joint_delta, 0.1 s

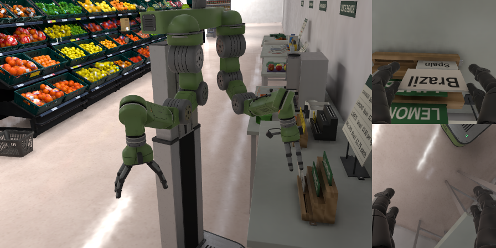R joints 80 -23 92 46 117 152 -14, 148 -590 1066, 0 0 -100, 64 77 0, 126, tips 18 -74 147, 18 74 147, -18 74 147, -18 -74 147. L joints -37 -4 53 65 39 -134 11, 482 -50 1003, 22 6 -97, -32 95 -1, 114, tips 18 65 147, 18 -65 147, -18 -68 146, -18 66 145. Torso joints 822. Base. Camera 782 -1265 1601, -52 78 -34, 84 54 -4

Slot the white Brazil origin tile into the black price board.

R501500501500500500499500 L560442527563539451472501t500500500i500500500m500504501r500498500 B500500500
